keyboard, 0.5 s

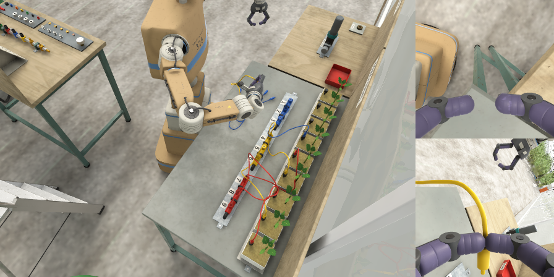R 225 965 909, 19 31 93, 55 -82 16, 0, tips 0 -8 130, 0 7 131. L 290 1048 1416, 6 100 -1, 98 -6 16, 18, tips 0 18 130, 0 -17 131. Base. Camera 2083, 0 85 52, 100 0 0

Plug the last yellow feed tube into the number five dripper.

R> a4 r131 w31 i10 q2 l9 L> x1
